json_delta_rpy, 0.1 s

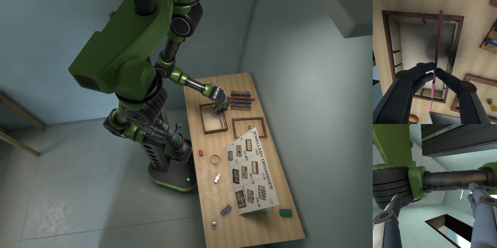R 66 -219 1421, -76 9 64, -63 8 -77, 126, tips 0 -75 146, 12 74 147, -12 74 147. L 284 237 879, -12 -2 -99, 89 44 -12, 0, tips 0 7 144, 12 -7 146, -12 -7 146. Base. Camera 355 -552 2184, -18 43 -88, 95 30 -4

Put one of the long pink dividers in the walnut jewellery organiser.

{"left": {"position": {"x": 0.4, "y": -0.7, "z": -1.1}, "middle": {"middle_x": 0.0, "middle_y": 1.4, "middle_z": -0.3}}}
